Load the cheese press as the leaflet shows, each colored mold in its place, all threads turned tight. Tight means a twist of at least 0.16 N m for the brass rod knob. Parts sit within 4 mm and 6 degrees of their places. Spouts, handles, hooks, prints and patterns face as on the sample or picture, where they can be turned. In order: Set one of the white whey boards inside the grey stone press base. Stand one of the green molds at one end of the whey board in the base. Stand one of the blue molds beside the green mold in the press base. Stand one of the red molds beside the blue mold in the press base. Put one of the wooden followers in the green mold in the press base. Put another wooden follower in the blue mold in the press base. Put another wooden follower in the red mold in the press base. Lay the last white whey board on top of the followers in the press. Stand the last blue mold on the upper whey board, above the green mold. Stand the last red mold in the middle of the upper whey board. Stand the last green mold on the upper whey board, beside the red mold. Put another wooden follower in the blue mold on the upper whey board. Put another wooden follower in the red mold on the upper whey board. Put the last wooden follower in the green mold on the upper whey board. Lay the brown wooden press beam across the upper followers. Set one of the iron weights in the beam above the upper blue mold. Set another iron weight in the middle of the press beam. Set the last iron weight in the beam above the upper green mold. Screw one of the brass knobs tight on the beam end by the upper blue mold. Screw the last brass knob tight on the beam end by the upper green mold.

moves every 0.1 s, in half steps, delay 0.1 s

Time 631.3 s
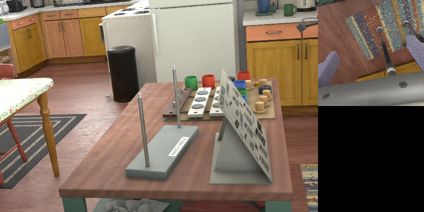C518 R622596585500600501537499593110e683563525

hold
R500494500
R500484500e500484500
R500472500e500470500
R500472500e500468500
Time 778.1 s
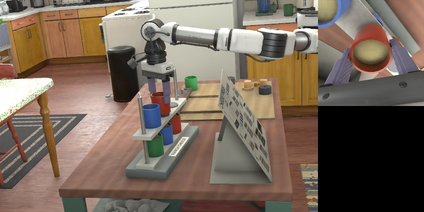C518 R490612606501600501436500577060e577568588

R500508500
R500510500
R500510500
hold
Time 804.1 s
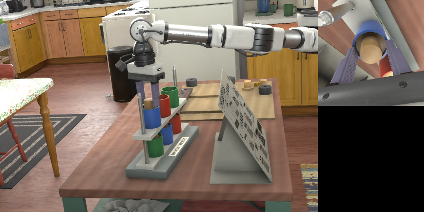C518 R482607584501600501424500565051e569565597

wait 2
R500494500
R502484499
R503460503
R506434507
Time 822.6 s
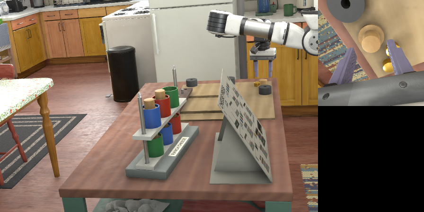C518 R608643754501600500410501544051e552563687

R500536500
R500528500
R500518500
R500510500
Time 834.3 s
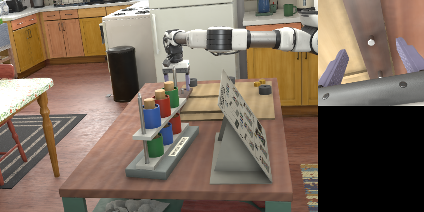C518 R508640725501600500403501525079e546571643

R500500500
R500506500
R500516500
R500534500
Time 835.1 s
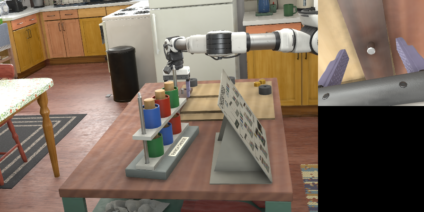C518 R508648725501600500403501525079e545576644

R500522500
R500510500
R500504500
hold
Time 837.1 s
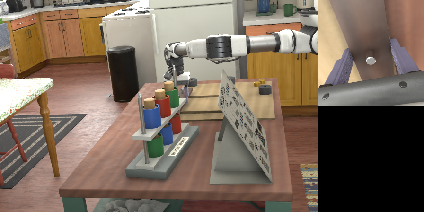C518 R509653725502600501403501525060e545578644

R493442489
R482422472
R467412449500502500500
R453412426
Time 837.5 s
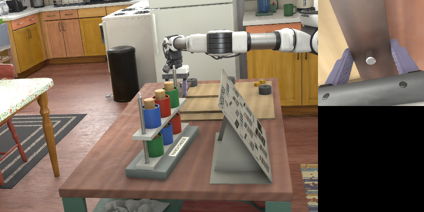C518 R507643722502600501403501525060e546573642

R445420411500502500500
R440428402498502501500
R435434397498504501500
R436438395
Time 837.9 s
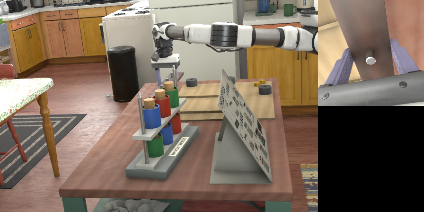C518 R496627706501600501404501526060e549566633

R440440394500504500500
R449440389
R458440385498504501500
R466438383498504501500
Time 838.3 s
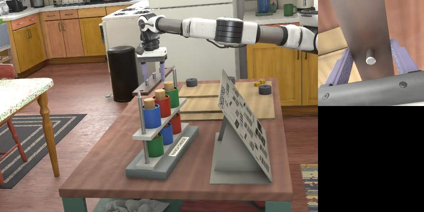C518 R484615684501600501404501529060e552562626

R476438382500504500500
R488440381500504500500
R501440380
R511440379498504501500
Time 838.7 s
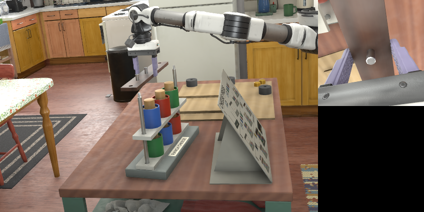C518 R478603661501600501405501532060e557557618

R521442378
R528444381500504500500
R533446379
R534452381
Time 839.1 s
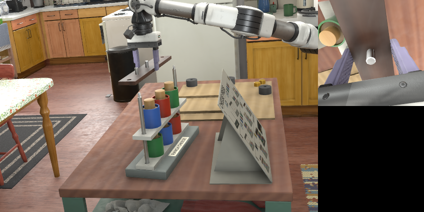C518 R482592636501600500406501535060e565552608

R535462385
R530480398
R525500417
R516516444
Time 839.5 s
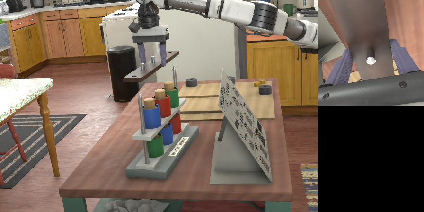C518 R488584613501600501406500535060e574549598

R507524471
R502520491
hold
hold
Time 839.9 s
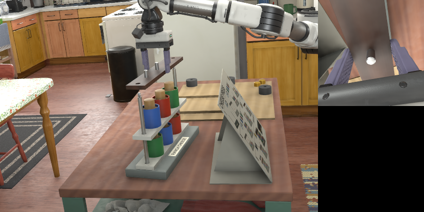C518 R490588606501600501406501535060e577551594

hold
hold
R500502500
R502508499
R502510499498500501500
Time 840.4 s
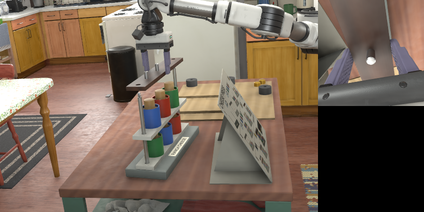C518 R490589606501600501406501535060e577551594

R500510500
R500510500
R500510500
R502510499
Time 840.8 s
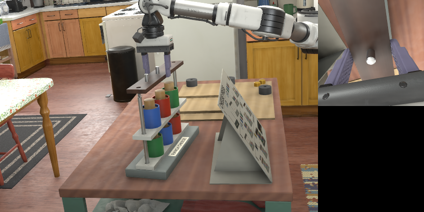C518 R490591606501600500406501535060e577552593

R500508500
R500510500
R500510500
R500510500
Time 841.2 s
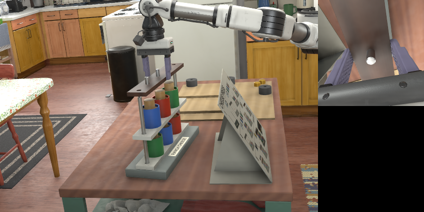C518 R490594606501600500406501535060e577553593

R500510500
R500510500
R500508500
R500504500
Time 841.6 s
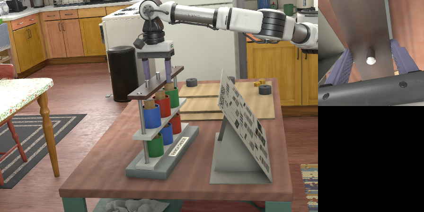C518 R490596606501600500406501535060e578555592

hold
hold
hold
R501506502
R501514502
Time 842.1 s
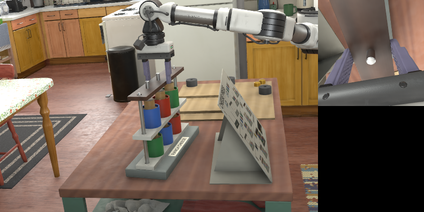C518 R490597606501600500406501535060e578555592

R502522499
R502522499502498501500
R500520500
R500514500
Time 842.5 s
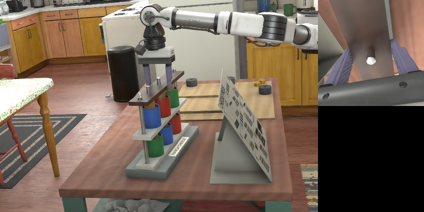C518 R491601606500600501406500535060e578557591

hold
hold
R500500500
hold
hold
R500502500498500501514
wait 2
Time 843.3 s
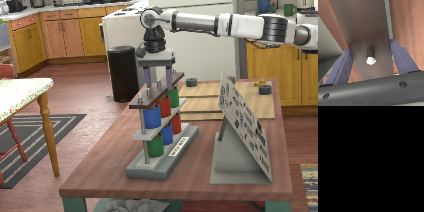C518 R491602606500600501406500535060e578558590

hold
hold
hold
hold
hold
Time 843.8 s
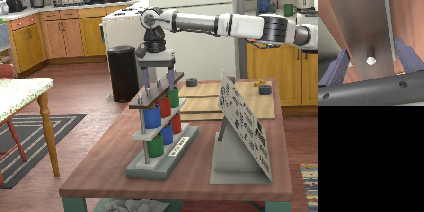C518 R491603606500600501406500535074e578558590

R500494500
R500482500
R504464507
R507446517
R513440540
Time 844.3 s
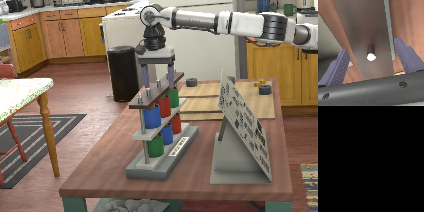C518 R491599606500600501406500534074e578556591

R521446569
R531466599
R536486619
R541506628
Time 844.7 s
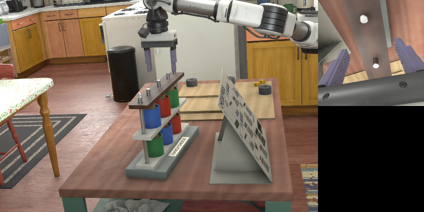C518 R495589619500600500406500535074e579550593

R541520630
R541528630
R539534628
R539536628
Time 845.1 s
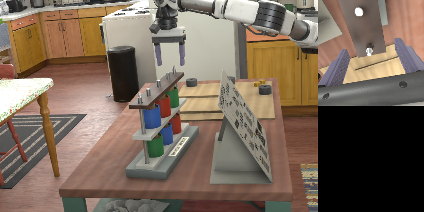C518 R503592644500600500406500534074e577549595

R537540629e467496538
R536540627
R533538628
R531538628
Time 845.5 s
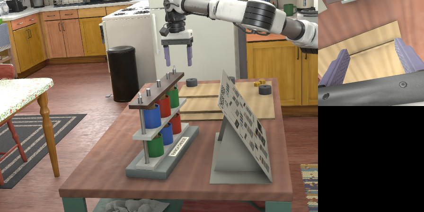C518 R511599670500600500406500534074e570548603

R529538629
R527538629
R525538632
R523538631
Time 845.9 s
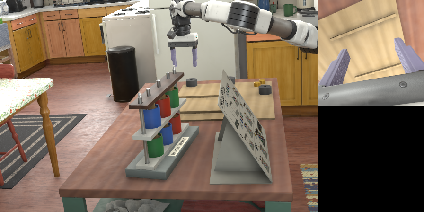C518 R517607696500600500406500534074e560550617

R521538631
R517538630
R515538633
R513538633
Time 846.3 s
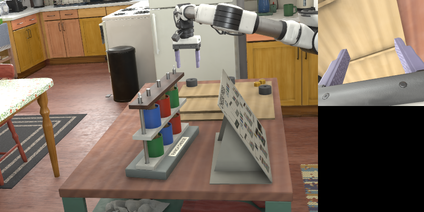C518 R522615722501600499406501534074e551553637

R511538632
R511538632
R509536632
R507538633
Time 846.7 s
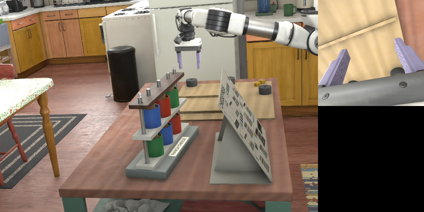C518 R524623748501600499406501534074e548559662

R506538631
R506540629502500499500
R505540625
R506540612
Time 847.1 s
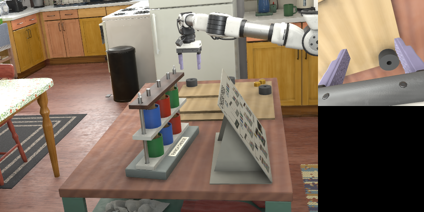C518 R526631775502600499406502534074e552567689

R505536594
R502530568
R499524542
R497514519
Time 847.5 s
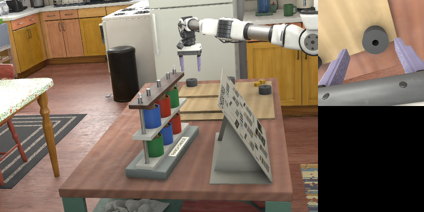C518 R528638794502600499406502534074e565576713

R498506507
hold
hold
R498508499
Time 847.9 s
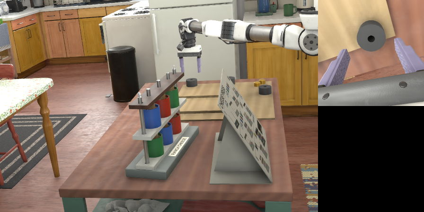C518 R527640797501600499406501534074e568578717

R498518499
R499538498
R500552500
R500556500
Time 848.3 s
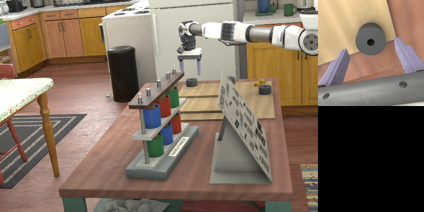C518 R527645797501600499406501534074e568579717

R500550500
R500536500
R500524500
hold
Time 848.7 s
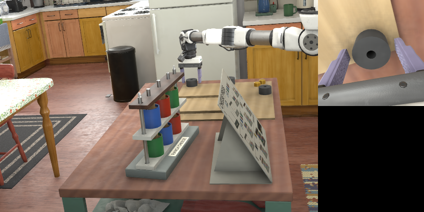C518 R527654797501600499406501534074e568584717

R500506500
R500500500
hold
hold
R500500500500500500477
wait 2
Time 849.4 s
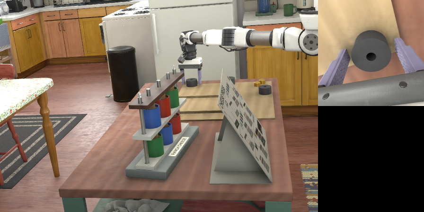C518 R527655797501600500406501534074e568585718

hold
hold
hold
hold
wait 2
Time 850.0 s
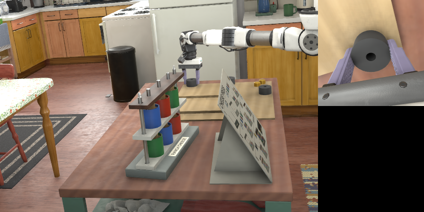C518 R527655797501600499406501534054e568585718

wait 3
R500494500
R500482500
R493464489
R483444469
R465432441
R452430414
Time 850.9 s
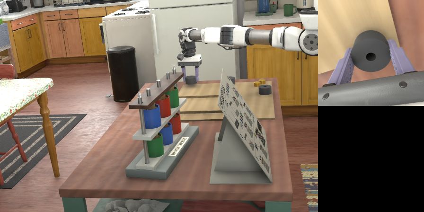C518 R526650794501600499406501534054e565582714

R442434393
R438440384
R437444382
R436448380
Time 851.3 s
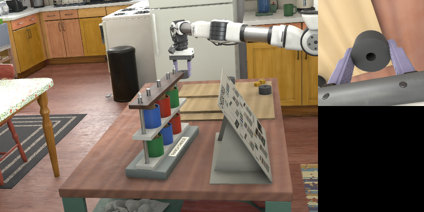C518 R515637775501600500406501534054e553572694

R436448379
R436450379
R438450378
R444452376
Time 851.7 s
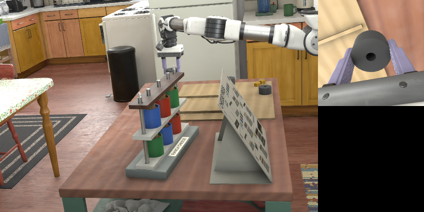C518 R502627751501600500406501534054e547566673

R449450373e499468413
R455450371e506466414
R459450370
R465450371
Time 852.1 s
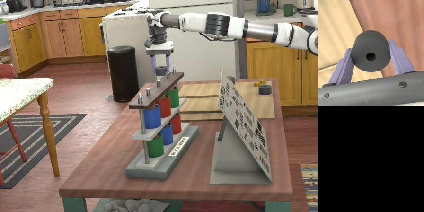C518 R491618726501600500406501534054e547560655

R471450369
R476450368
R480450365
R486450365
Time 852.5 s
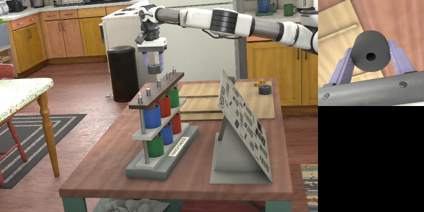C518 R485609700501600501406501534054e550556638

R492450365
R499450366
R505450364
R506452364
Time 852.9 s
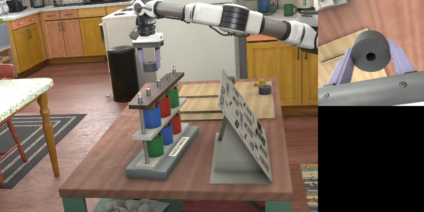C518 R483599673501600501406501534054e557551623

R509452365
R511456364
R511458364
R509460365
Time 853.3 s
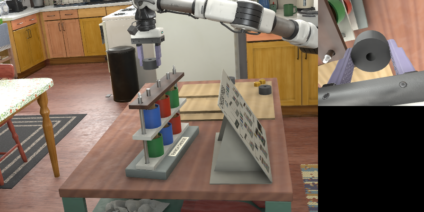C518 R484590645501600501406501535054e565548610

R510468375
R509478394
R508492421
R503502451
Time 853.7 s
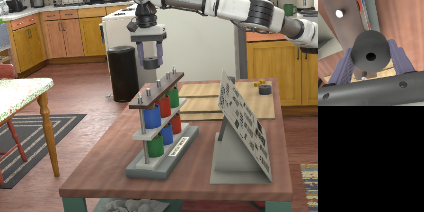C518 R486585620501600501406500534054e571547603

R502508477
hold
hold
hold
